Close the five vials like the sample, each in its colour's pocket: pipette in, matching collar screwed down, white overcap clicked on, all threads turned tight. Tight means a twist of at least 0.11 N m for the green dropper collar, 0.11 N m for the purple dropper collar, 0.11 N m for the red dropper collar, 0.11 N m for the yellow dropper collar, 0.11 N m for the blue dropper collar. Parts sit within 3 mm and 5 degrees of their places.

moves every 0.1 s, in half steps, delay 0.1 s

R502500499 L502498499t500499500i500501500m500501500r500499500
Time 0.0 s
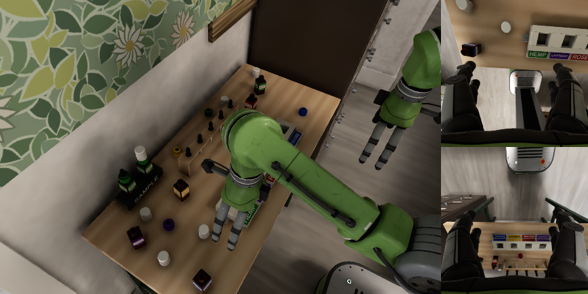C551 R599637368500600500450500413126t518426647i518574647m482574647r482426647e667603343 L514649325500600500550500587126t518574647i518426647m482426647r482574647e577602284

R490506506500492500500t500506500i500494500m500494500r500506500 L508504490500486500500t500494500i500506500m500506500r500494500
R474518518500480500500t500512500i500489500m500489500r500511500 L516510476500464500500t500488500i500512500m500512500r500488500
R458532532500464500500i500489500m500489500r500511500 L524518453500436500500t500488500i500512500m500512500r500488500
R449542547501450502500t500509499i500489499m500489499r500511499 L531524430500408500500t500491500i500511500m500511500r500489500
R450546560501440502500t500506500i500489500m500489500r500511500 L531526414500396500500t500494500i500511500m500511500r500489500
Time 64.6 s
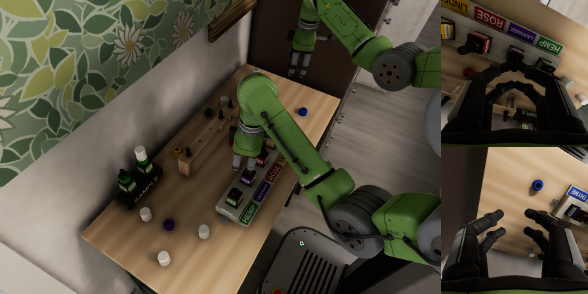C551 R569656463500600500484500401035t518475647i518525647m482525646r482475647e611607400 L519664369498600502479501402008t519512646i518487646m482494644r482507644e565618306

Lt500502500i500498500m500498500r500502500
L501496497t500503500i500497500m500497500r500503500
L493482500500502500500t500508500i500493500m500489501r500510501
L480468506500504500500m500488502r500511502
L447470521500512500500m500489502r500510502
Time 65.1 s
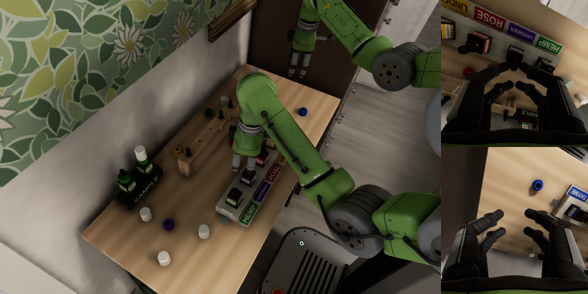C551 R569656463500600500484500401035t518475647i518525647m482525646r482475647e611607400 L519662369498600502478501402017t519516646i518483647m482490644r482511644e564618307

L415482535499520498500
L395492541499524498500r500503501
L389500543499526498500m500498500
L389504543500526500500
L395504541500526500500
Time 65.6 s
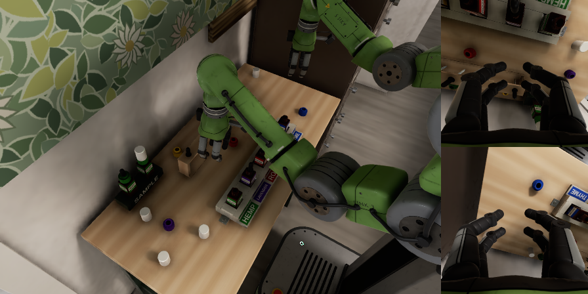C551 R568656463500600500484500401035t518475647i518525647m482525646r482475647e611607400 L497659378500600501461501408027t519521646i518479647m482479646r482521646e548612322

L414504533501522502500r500501500
L438504522501516502500
L467502512
L488500503
hold
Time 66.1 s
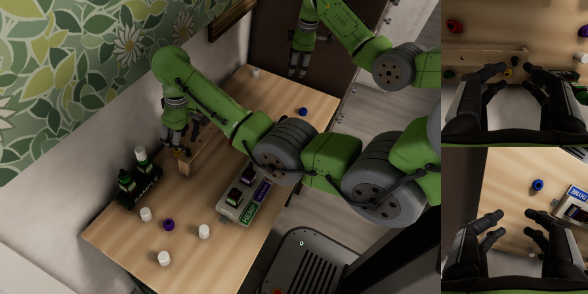C551 R568656463500600500484500401035t518475647i518525647m482525646r482475647e612607400 L477660386501600500447500415027t519521646i518478647m482478646r482522646e533605334

hold
hold
hold
L502514499
L502528496
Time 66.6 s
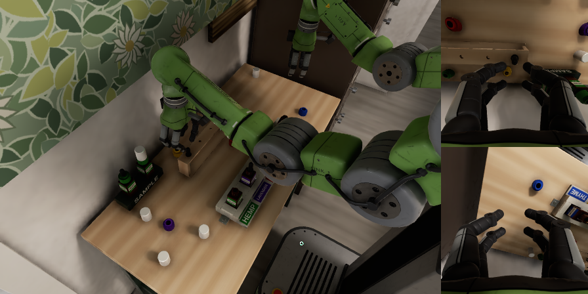C551 R569656463500600500484500401035t518475647i518525647m482525646r482475647e611607400 L476660386500600500447500415027t519521646i518478647m482478646r482522646e533605334

L502534496
L502532496
L502520499
L502506499
hold
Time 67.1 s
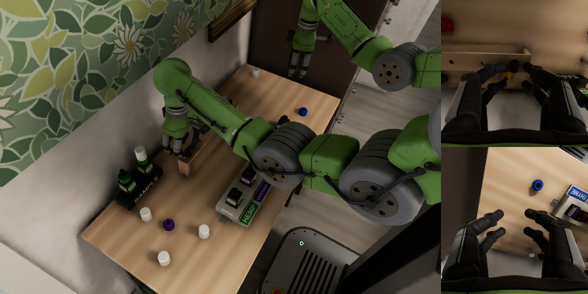C551 R569656463500600500484500401035t518475647i518525647m482525646r482475647e611607400 L477668386501600500447500415027t519521646i518478647m482478646r482522646e533608333

hold
Lt500495500i500505500m500505500r500495500
Lt500489500i500511500m500510500r500489500
Li500511500m500511500r500489500
Lt500497499i500506498m500505499r500495499
Lt499500500i500501500m500501500r500499500
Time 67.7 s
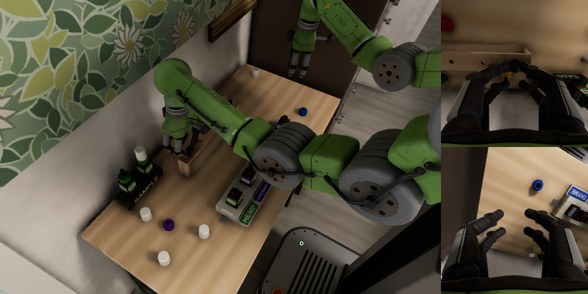C551 R569656463500600500484500401035t518475647i518525647m482525646r482475647e611607400 L477668386500600500447500415011t519513647i518486647m482486646r482514647e533608333

Lt500498500i500502499m500501500r500499500
Lt500493498i500507498m500506498r500493498
Li500510497m500508497r500491497
L501484497t500495498i500508497m500505498r500494498
L501460497i500508497m500503499
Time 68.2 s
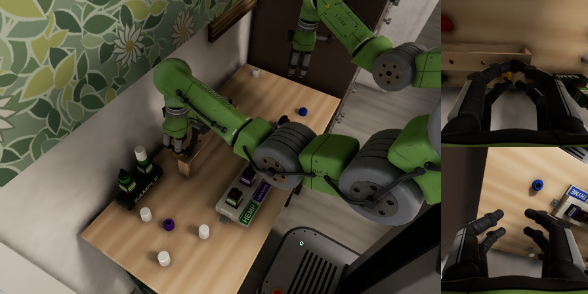C551 R569656463500600500484500401035t518475647i518525647m482525646r482475647e611607400 L477668386500600500447500415008t519511646i518487646m482492645r482508645e533608333

L501434497i500508497
L502414499t500495498i500509497m500503499r500497499
L503406498t500493497i500511496m500504498r500496498
L506410494t500492497i500512495m500506498r500494497
L522432476t500491496i500513494m500507497r500493497
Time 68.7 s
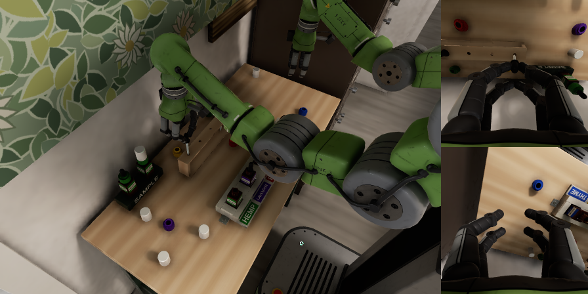C551 R569656463500600500484500401035t518475647i518525647m482525646r482475647e611607400 L477650386500600501447501415008t519512646i518488646m482493644r482506644e533602334

L550462450t500490496i500515494m500508497r500492497
Re498502501 L574490427m500508496r500492496e567510438
L587506413i500515494
L590514408
L590522408497500499500
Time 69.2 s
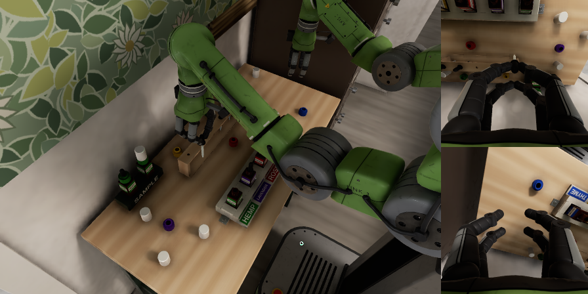C551 R569655463500600500484500401035t518475647i518525647m482525646r482475647e611607400 L490641372499600501447501415007t519511646i518489646m482494644r482506644e545602322

L579522421
L562518437
L540514459
L520508479
L507504493
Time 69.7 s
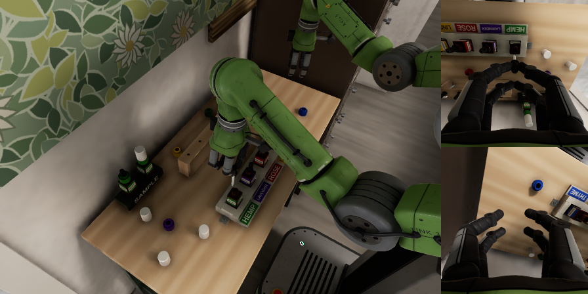C551 R569656463500600500484500401035t518475647i518525647m482525646r482475647e611607400 L508646354499600501447500415007t519511646i518489646m482494644r482506644e564607305

hold
hold
hold
Re500502500 L505508497e505496497
L506518494
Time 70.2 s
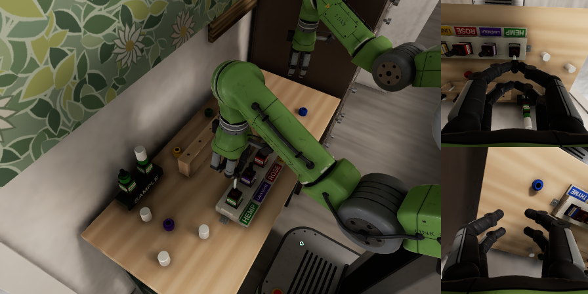C551 R569656463500600500484500401035t518475647i518525647m482525646r482475647e611607400 L509646353500600500447500415007t519511646i518489646m482494644r482506644e564607305

L504530495
L501540497501500502500
L502550499
L502556499
L502550499
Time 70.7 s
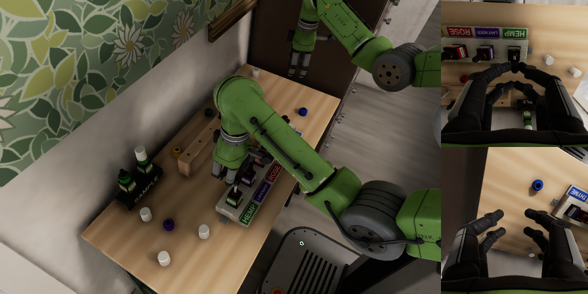C551 R569656463500600500484500401035t518475647i518525647m482525646r482475647e611608400 L510655353499600500447500415007t519511646i518489646m482494644r482506644e566611303

L501538497
L501520497
hold
hold
hold
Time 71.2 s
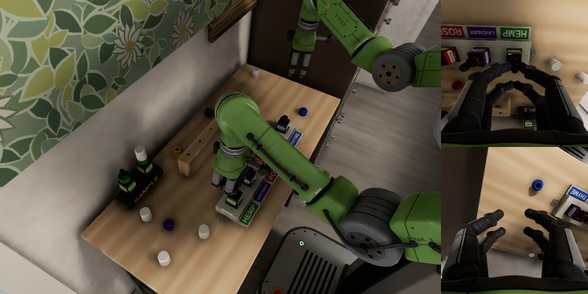C551 R569656463500600500484500401035t518475647i518525647m482525646r482475647e611608400 L509664353499600500447500415007t519511646i518489646m482494644r482506644e567615302

R478500488t500502499i500497499m500498499r500503499 L502500499t500495498i501508497m500504498r500496498
R451500477500502500500t500507498i500491498m500492498r500509498 Lt499500500i500501500m500501500r500499500
R421502461t500502500i500498500m500498500r500502500 Lt500501500i500499500m500499500r500501500
R400502451500502500500t500506499i500492498m500492498r500508498 Lt500502500i500498500m500498500r500502500
R388502447500502500500t500499501i500502501m500502501r500498501 L501498497t500502500i500498500m500498500r500502500
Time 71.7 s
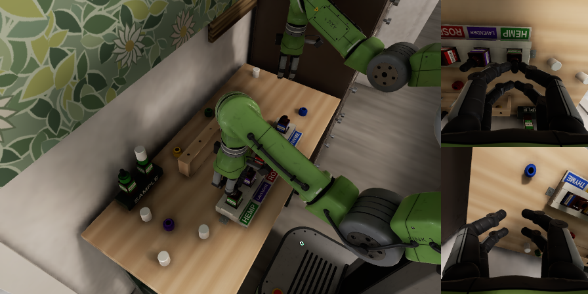C551 R556656457500600500483500401026t518479646i518520646m482520646r482480646e608608401 L510664353499600500447500415010t518513647i518487647m482493644r482507644e567615302

R385502447500504500500 L501494497t500503500i500497500m500497500r500503500
R387504446 L498470497t500508500i500492500m500490501r500511501
R387504446499504503500m500502501 L487446492m500489502r500512502
R387506446 L455436475m500490502
R392506450499502503500 L421444457m500494502r500506502
